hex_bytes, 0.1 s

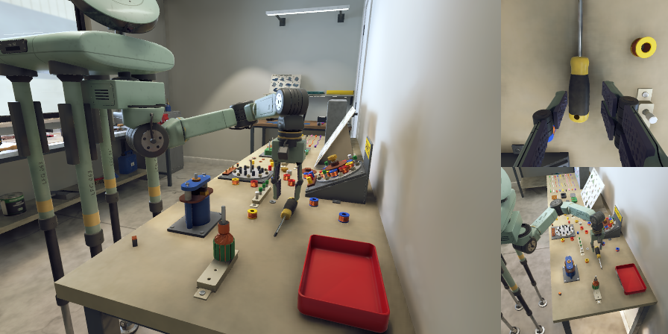R 105 267 720, 0 100 0, -94 0 33, 43. Base. Camera 331, 0 26 97, 100 -1 0

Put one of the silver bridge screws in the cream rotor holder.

8AB8AF72F800800800D4E800800800
